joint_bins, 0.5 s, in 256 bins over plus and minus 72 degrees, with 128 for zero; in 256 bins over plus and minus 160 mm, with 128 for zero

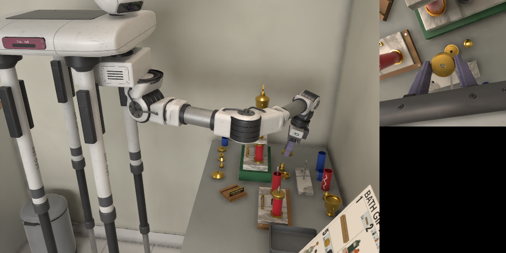R joints 23 89 -93 82 -78 93 -115, 744 191 139, -25 3 -97, 11 99 0, 41. Torso joints 667. Base. Camera 625 -1096 856, -19 88 -44, 98 20 -3

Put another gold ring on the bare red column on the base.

149 135 131 144 129 139 93 82 128 128 128 128
